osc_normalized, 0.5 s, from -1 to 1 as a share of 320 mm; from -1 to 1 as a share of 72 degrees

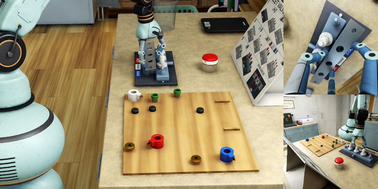R 334 -463 931, 0 -15 -99, 0 99 -15, 82, tips 0 -16 146, 55 36 146, -55 36 146. Base. Camera -1285 -414 1697, 87 0 -50, -1 -100 -2

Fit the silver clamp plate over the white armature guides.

[0.001, -0.003, 0.084, 0.069, -0.003, 0.000, 0.05, 0.000, 0.000, 0.000, 0.000, 0.000, 0.000, 0.000, 0.000, 0.000, 0.000, 0.000, 0.000]
